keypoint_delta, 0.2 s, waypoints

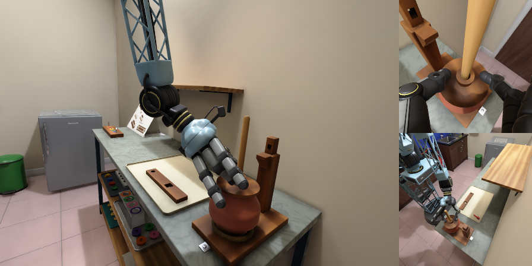R 109 200 427, 76 61 -20, -22 -5 -97, 53, tips 0 -39 176, 30 122 159, 0 37 178, -30 122 159. Camera 377, 2 23 97, 100 -7 0

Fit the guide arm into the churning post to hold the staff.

R477483506500501506498501497t500498500i500501498m500500500r500502498
